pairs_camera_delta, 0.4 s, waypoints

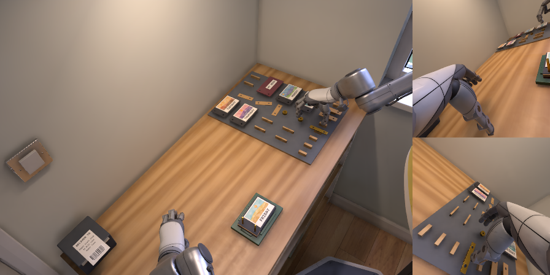R 392 -73 1186, 7 65 75, -80 -42 43, 76, tips 11 5 134, 26 96 135, 7 97 136, -10 44 71. L -66 291 939, 14 37 92, 27 88 -39, 104, tips 9 10 133, 25 -112 135, 6 -113 135, -11 -113 131. Base. Camera 956, -9 -66 -75

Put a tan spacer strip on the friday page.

R: position x=+89 y=-37 z=+46 rotation rx=+0.2 ry=-0.3 rz=-0.3 thumb thumb_x=-1 thumb_y=+0 thumb_z=+0 index index_x=+0 index_y=+0 index_z=+0 middle middle_x=+0 middle_y=+0 middle_z=+0 ring ring_x=+0 ring_y=+0 ring_z=+0 | L: position x=+0 y=+0 z=+0 | base forward=+0 left=+0 turn_left=+0.0
